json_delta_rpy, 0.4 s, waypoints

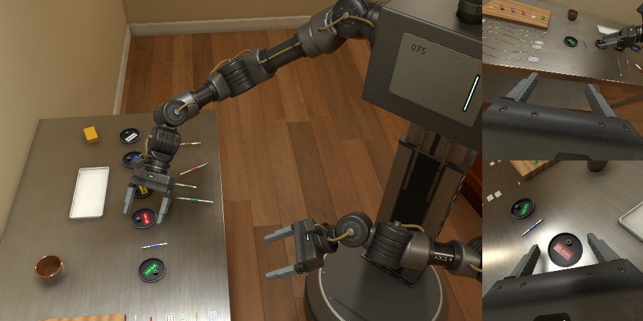R 658 -497 902, 72 27 -64, 34 -94 0, 92. L 584 -116 982, 55 -66 -52, -77 -64 0, 92. Camera 1122 257 1961, -53 -46 -71, -65 76 -1

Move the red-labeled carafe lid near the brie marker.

{"right": {"position": {"x": 0.8, "y": -0.1, "z": -2.8}, "rotation": {"roll": -0.5, "pitch": -0.3, "yaw": -0.3}, "grip": 0.55}, "left": {"position": {"x": -0.4, "y": 0.1, "z": 0.7}}}
